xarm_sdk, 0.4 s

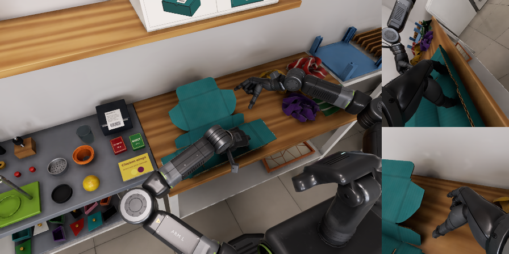R 672 -141 53, -1 63 -78, 100 2 0, 72, tips 15 -13 123, 15 106 124, 6 44 76, -10 40 67, -21 38 62. L 477 15 18, 28 -3 -96, 0 100 -4, 81, tips 14 2 124, 23 -94 126, 6 -94 125, -10 -40 65, -21 -39 58. Base. Camera 96 376 833, 54 -25 -81, -40 -92 1
right.set_servo_cartesian([672.2, -141.1, 52.9, 179.9, -38.9, 91.2])
right.set_gripper_position(640)
right.move_thumb(15.1, -12.6, 122.9)
right.move_index(15.2, 105.6, 123.7)
right.move_middle(5.7, 43.8, 75.7)
right.move_ring(-10.0, 40.0, 66.7)
right.move_little(-21.0, 38.4, 62.4)
left.set_servo_cartesian([477.4, 14.8, 17.7, -177.9, 16.3, -179.2])
left.set_gripper_position(716)
left.move_thumb(14.1, 2.1, 123.7)
left.move_index(23.3, -93.7, 125.5)
left.move_middle(6.5, -93.7, 125.4)
left.move_ring(-9.6, -40.0, 64.7)
left.move_little(-21.3, -39.2, 58.3)
base.move(0.0, 0.0, 0.0)

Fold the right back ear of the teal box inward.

right.set_servo_cartesian([657.4, -139.7, 43.3, 179.0, -39.4, 95.7])
right.set_gripper_position(546)
right.move_thumb(15.1, -3.9, 125.0)
right.move_index(15.2, 97.4, 125.8)
right.move_middle(6.7, 43.9, 74.3)
right.move_ring(-10.0, 40.0, 64.7)
right.move_little(-21.0, 38.9, 59.7)
left.set_servo_cartesian([482.5, 20.4, 24.4, -177.9, 15.5, -178.5])
left.set_gripper_position(725)
left.move_thumb(15.2, 0.3, 124.4)
left.move_index(23.3, -95.2, 125.5)
left.move_middle(6.5, -93.6, 125.4)
left.move_ring(-9.6, -40.0, 65.7)
left.move_little(-21.1, -39.2, 58.4)
base.move(0.2, 0.0, 0.0)
